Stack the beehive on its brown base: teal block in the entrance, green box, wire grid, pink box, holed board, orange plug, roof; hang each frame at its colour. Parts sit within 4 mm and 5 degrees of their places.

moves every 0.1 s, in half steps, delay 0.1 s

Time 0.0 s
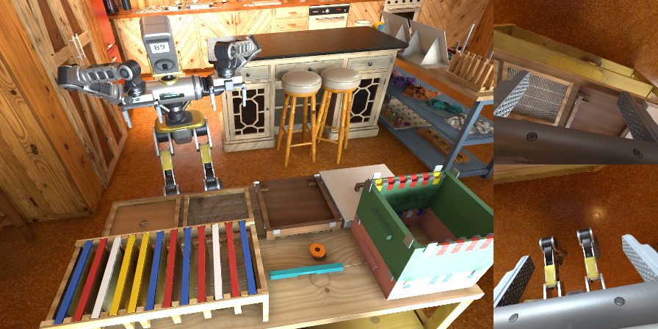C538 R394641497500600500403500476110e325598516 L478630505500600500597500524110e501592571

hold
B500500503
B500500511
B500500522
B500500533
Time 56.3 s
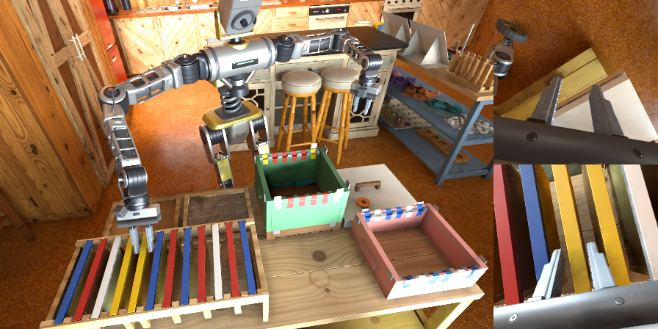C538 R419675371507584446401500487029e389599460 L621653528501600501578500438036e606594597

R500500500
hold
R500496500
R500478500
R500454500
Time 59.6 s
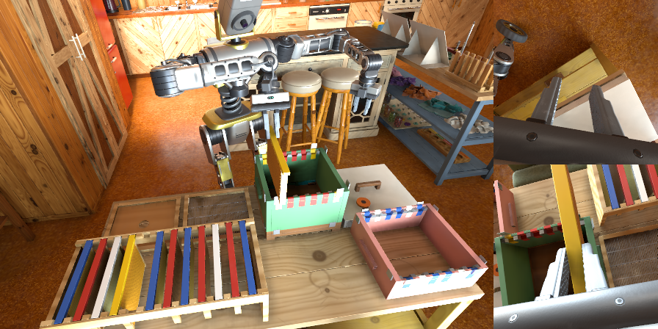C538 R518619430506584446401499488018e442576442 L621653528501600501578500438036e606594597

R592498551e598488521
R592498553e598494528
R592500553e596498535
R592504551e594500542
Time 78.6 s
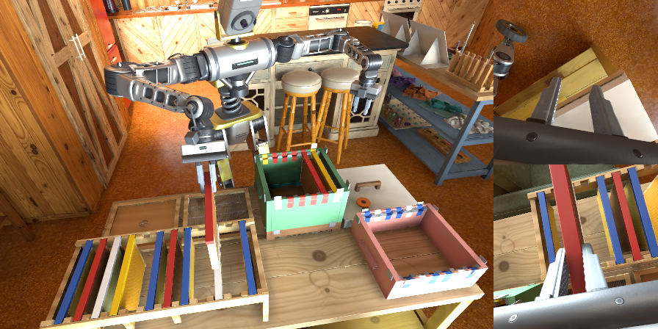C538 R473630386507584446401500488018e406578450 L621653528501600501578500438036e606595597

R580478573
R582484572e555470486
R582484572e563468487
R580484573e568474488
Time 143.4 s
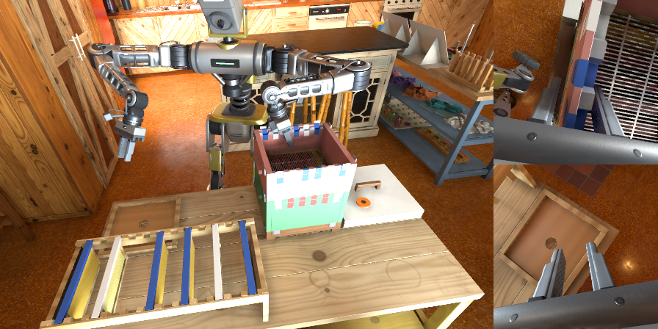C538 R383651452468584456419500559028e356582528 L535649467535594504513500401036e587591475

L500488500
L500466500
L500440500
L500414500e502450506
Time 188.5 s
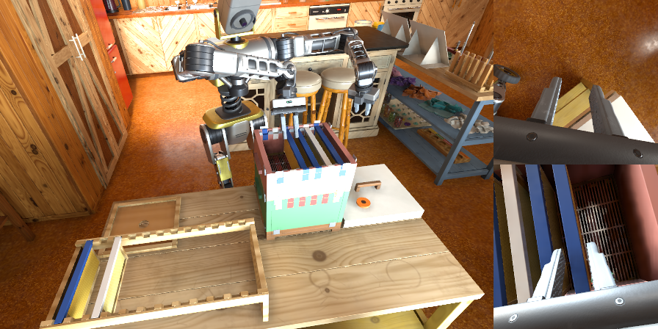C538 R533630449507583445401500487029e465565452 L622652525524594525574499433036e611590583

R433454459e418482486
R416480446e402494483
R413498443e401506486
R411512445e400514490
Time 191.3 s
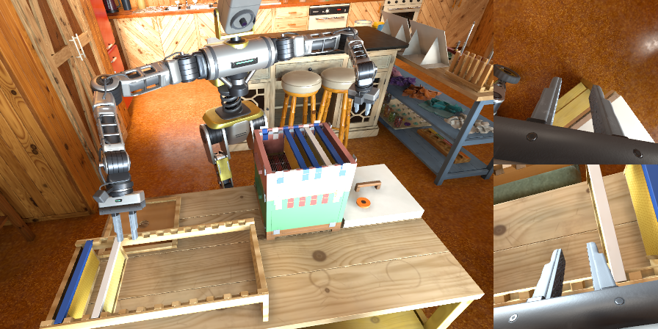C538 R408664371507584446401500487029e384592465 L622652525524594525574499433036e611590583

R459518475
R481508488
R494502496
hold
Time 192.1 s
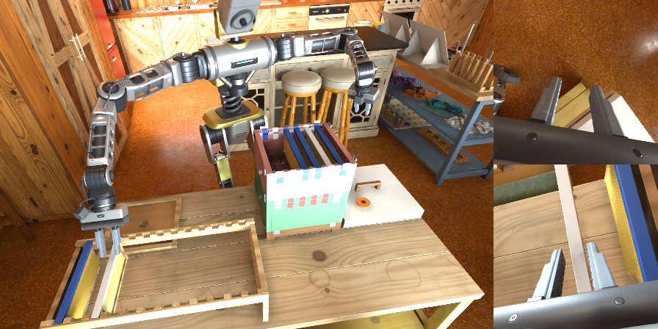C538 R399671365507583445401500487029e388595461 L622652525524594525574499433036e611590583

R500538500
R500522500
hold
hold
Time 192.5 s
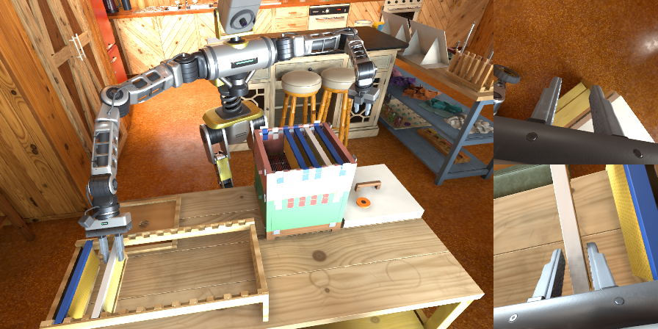C538 R399678365507583445401500487029e391598459 L622652525524594525574499433036e611590583

R500500500500500500471
hold
hold
hold
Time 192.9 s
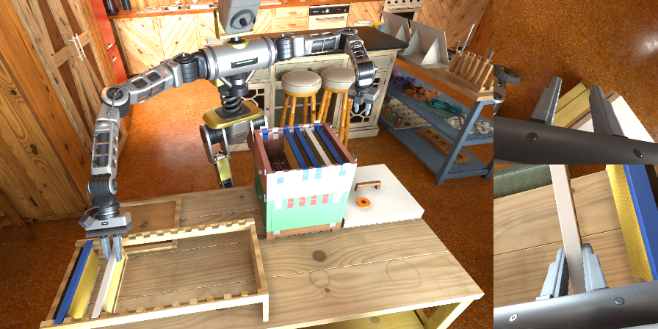C538 R399678365507583445401500487017e391598459 L622652525524594525574499433036e611590583

R500496500
R500480500
R501456502e486474509
R501428502
R501406502
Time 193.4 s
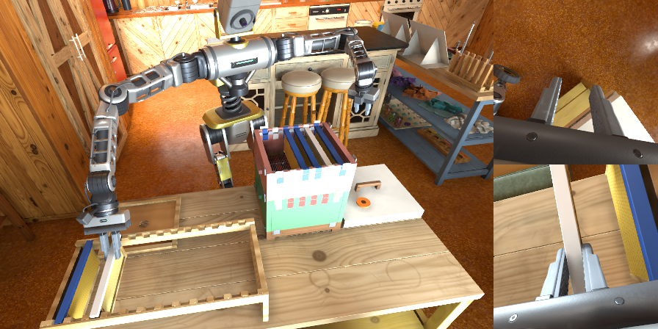C538 R399673365507583445401500487017e389596460 L622652525524594525574499433036e611590583

R503398503
R514400508
R536412523
R559426538
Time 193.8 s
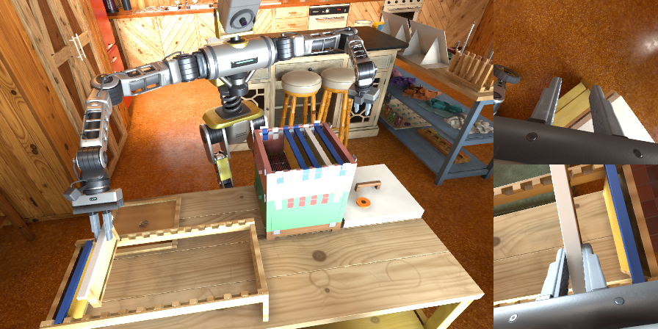C538 R400652366507583445401500487017e384590466 L622652525524594525574499433036e611590583

R574442545
R582452548
R583460552
R585466556
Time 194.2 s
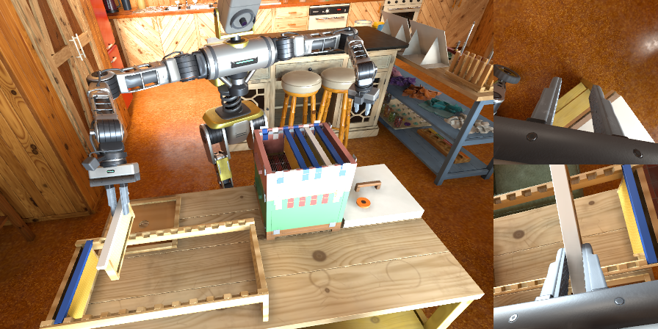C538 R415638376507583445401499487017e379589471 L622652525524594525574499433036e611590583

R587470555
R589472555e509486490
R589474555e515480484
R589474555e519478478
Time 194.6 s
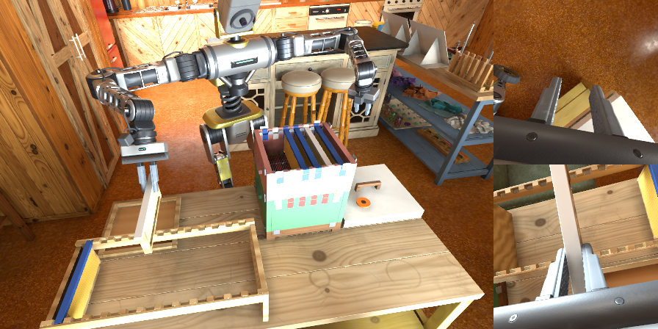C538 R433631388507583445401499487017e380588471 L622652525524594525574499433036e611590583

R589474556e524476474
R589474556
R587474555
R587474555
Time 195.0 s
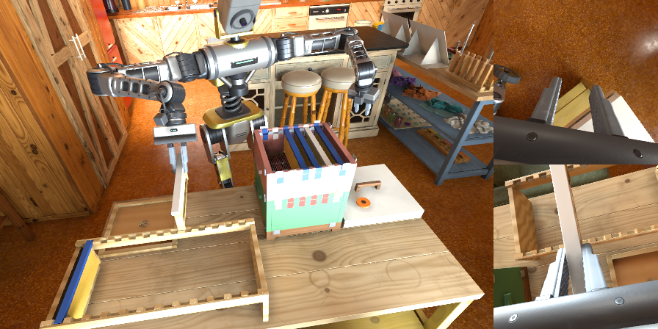C538 R452625401507583445401499487017e385583465 L622652525524594525574499433036e611590583

R587474555e553458463
R587472555e561452464
R587470555
R589472555
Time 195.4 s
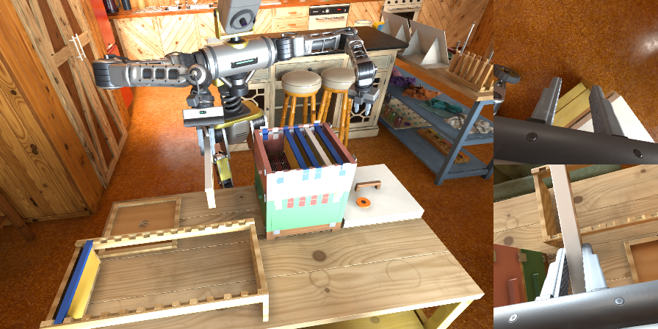C538 R471619413507583445401499487017e396574457 L622652525524594525574499433036e611590583

R587472555
R587470555e584452479
R587472555e589452486
R589478555e595460490
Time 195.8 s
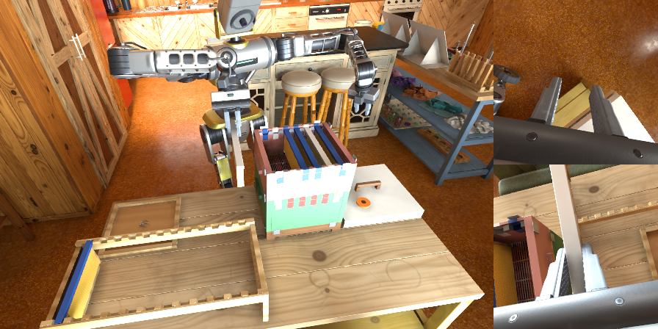C538 R490613426507583445401500487017e414564451 L622652525524594525574499433036e611590583

R589486556e598468493
R589492556e600472499
R587498555e600480505
R582504553e593488510
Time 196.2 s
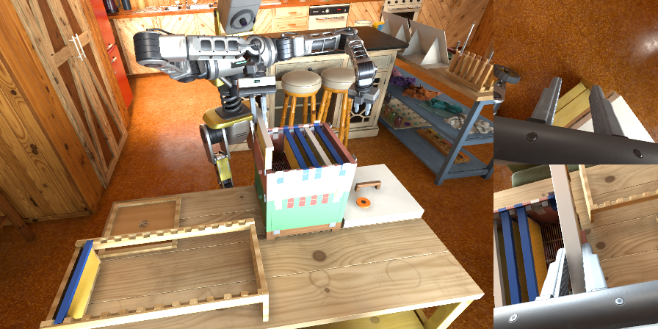C538 R509609438507583445401500487017e436556450 L622652525524594525574499433036e611590583

R565508542e573494511
R544508526
R521504511
R506500504
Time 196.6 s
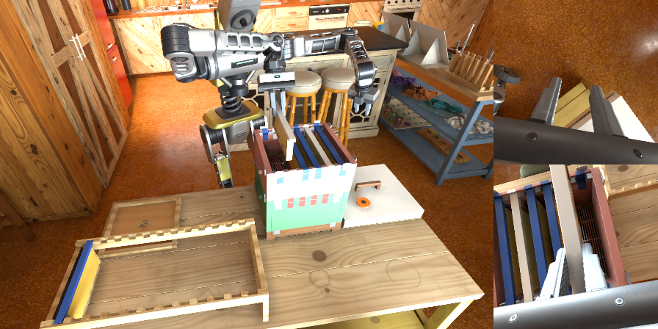C538 R523611448507583445401499487017e452555453 L622652525524594525574499433036e611590583

hold
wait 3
R499500498
R499498498
hold
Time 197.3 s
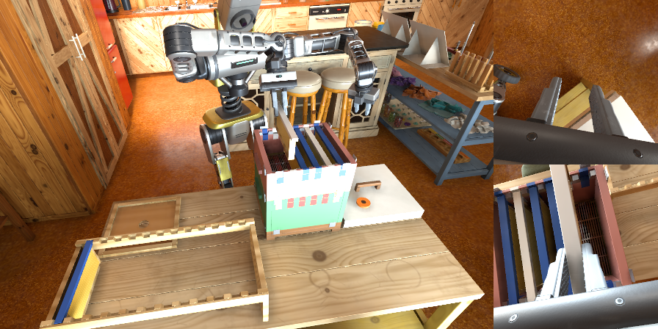C538 R524611448507583445401500487017e453555453 L622652525524594525574499433036e611590583

hold
R500500500
hold
R499508498
R501520497
R501538497
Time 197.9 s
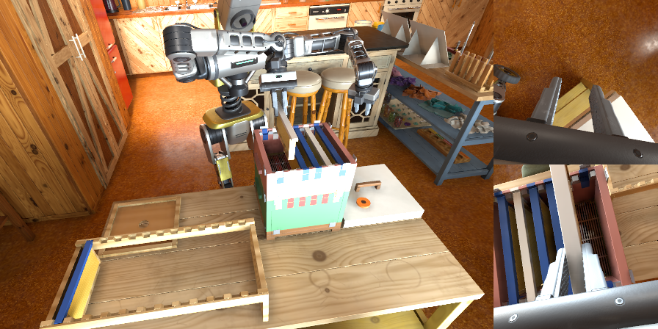C538 R524612448507583445401500487017e453556452 L622652525524594525574499433036e611590583

R499558498
R499570498
R500572500e515528488
R500560500e514522493
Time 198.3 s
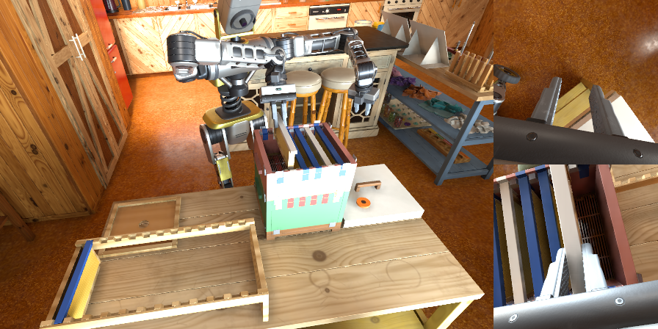C538 R524623447507583445401500487017e455560450 L622652525524594525574499433036e611590583

R500544500
R500526500
R500510500
hold
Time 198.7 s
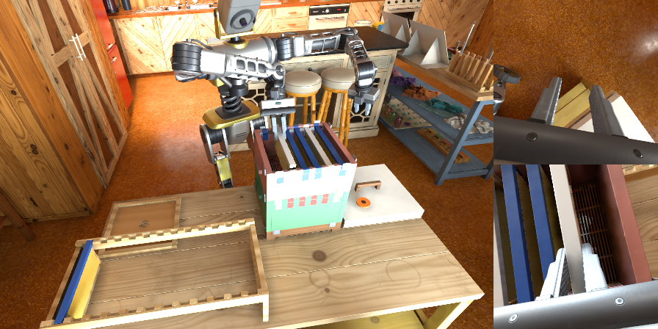C538 R524633447507583445401500487017e457565449 L622652525524594525574499433036e611590583

hold
R500504500497500499500
R501508502493500498500
R501512504
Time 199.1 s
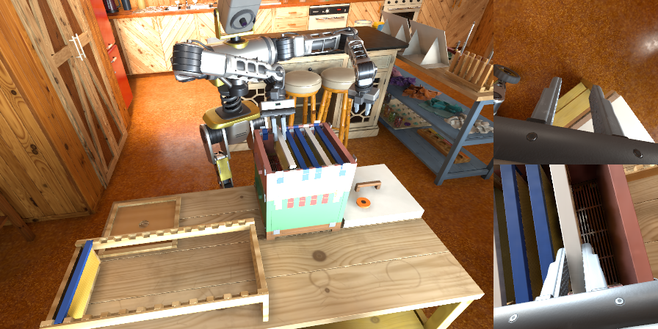C538 R524634447508582444401500487017e458565449 L622652525524594525574499433036e611590583

R500516504
R499520503503500501500
R500520500506500500510
R500512500506500500507
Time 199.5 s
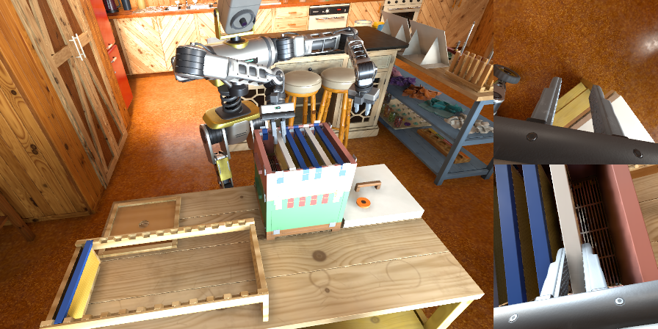C538 R524638448507583444401500487021e459567449 L622652525524594525574499433036e611590583

R499500498
R500478500
R500454500
R492430496e476460511
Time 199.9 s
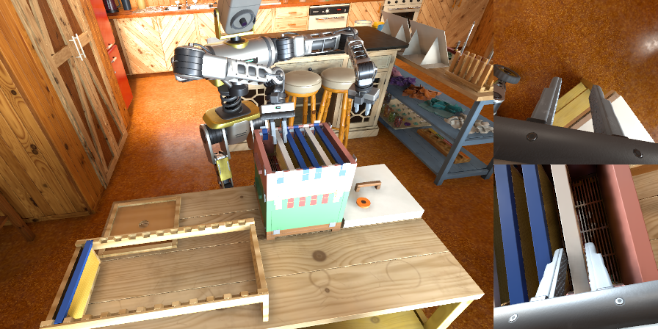C538 R524635448507584446401500487024e458567448 L622652525524594525574499433036e611590583

R481418488
R453434471
R425462453
R411488444
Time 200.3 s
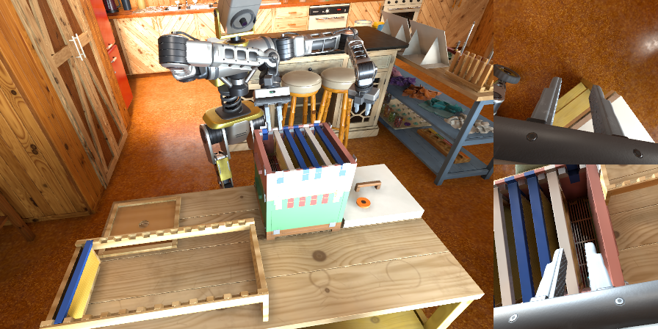C538 R517621443508584446401500487024e449560449 L622652525524594525574499433036e611590583

R406506441e393516499
R406516441e393522506
R408522442e395530511
R408526442e402538517
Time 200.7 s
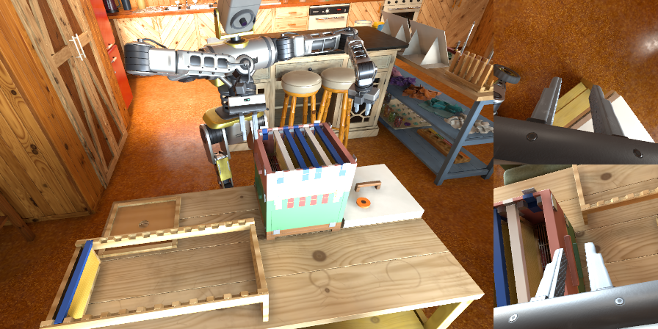C538 R496622430508584446401501487024e425563449 L622652525524594525574499433036e611590583

R408528442e404542523
R409530444e411544529
R409534444e419544534
R411534444e427544538
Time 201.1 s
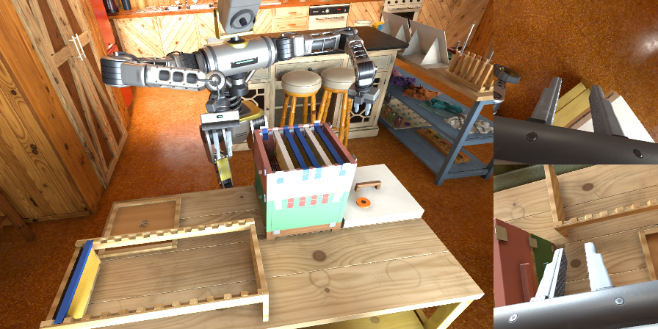C538 R477629417508584446401501487024e404572453 L622652525524594525574499433036e611590583

R411534444e434544540
R409534444e444542540
R409536444e453538539
R411536444e462532535
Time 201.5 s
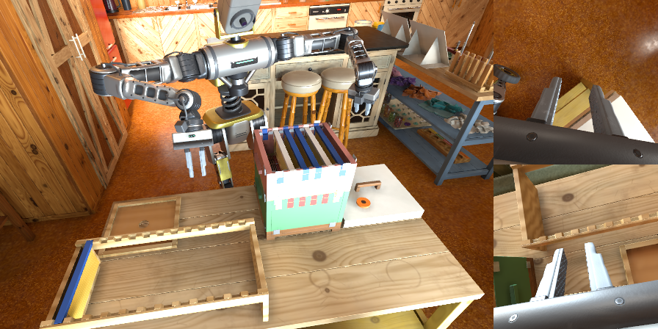C538 R457636405507584446401500487024e389582462 L622652525524594525574499433036e611590583

R411536444
R409536444
R410536446
R411536445
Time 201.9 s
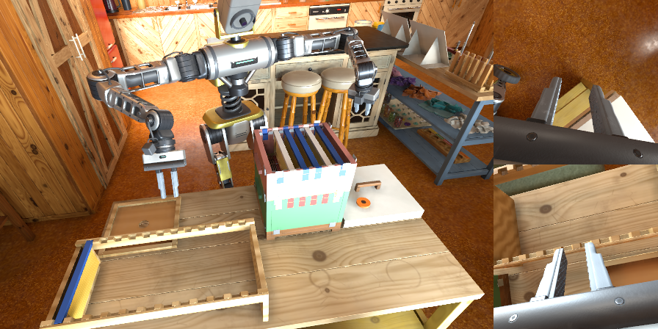C538 R437644392507584446401500487024e381588469 L622652525524594525574499433036e611590583

R410536446
R410534446
R408536447
R408536449
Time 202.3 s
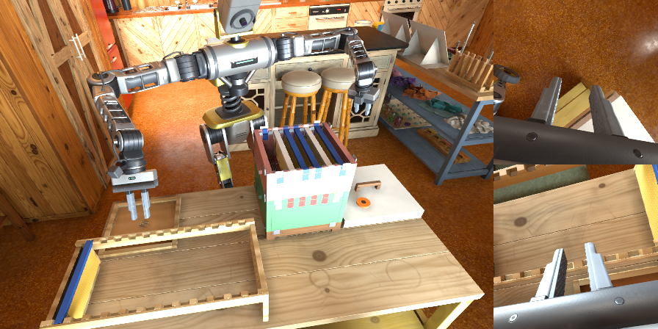C538 R418652380508584446401501487024e379591471 L622652525524594525574499433036e611590583

R409536451
R407536456
R402538460
R401538469499500503500
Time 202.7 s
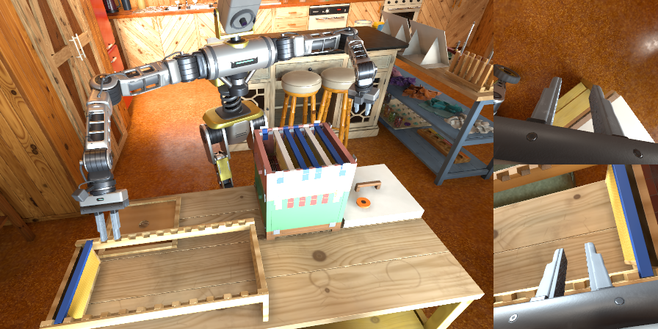C538 R398660369508584446401501487024e382592467 L622652525524594525574499433036e611590583

R407534475
R425528483
R448520487
R474510493
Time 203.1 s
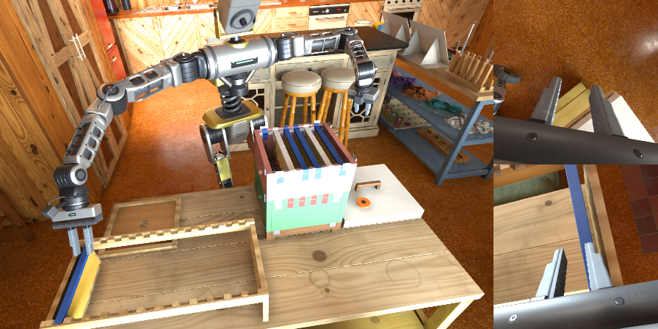C538 R380667364507584446401500487024e388597461 L622652525524594525574499433036e611590583

hold
hold
hold
hold
R499506503
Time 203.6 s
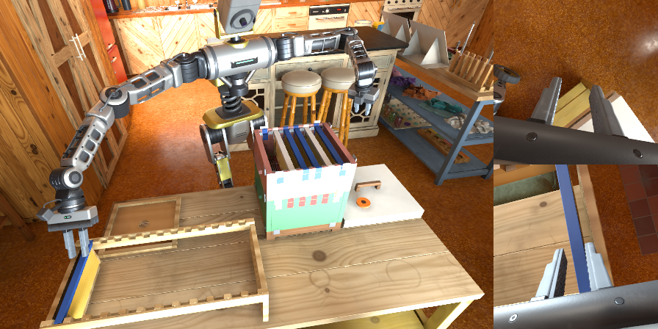C538 R378668363507584446401500487024e390599460 L622652525524594525574499433036e611590583

R497514503
R499520503
R501526502
R500526500
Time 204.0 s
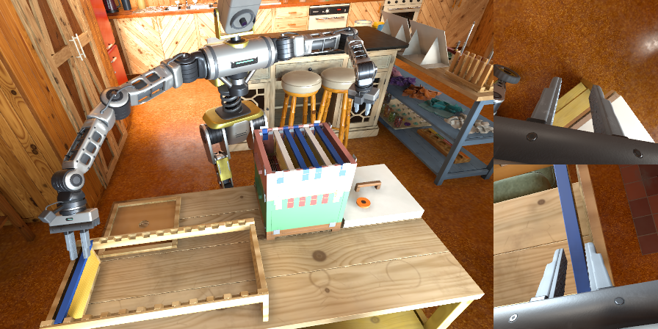C538 R378671364507584445401500487024e390600460 L622652525524594525574499433036e611590583

R500522500
R500514500
hold
hold
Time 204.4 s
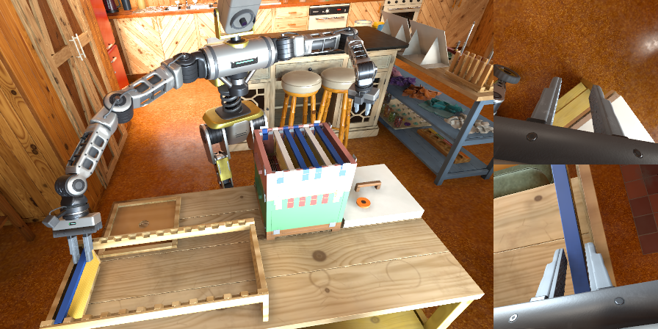C538 R378676364507584446401500487024e392603459 L622652525524594525574499433036e611590583

R500498500500500500476
hold
R500500500
hold
R500496500
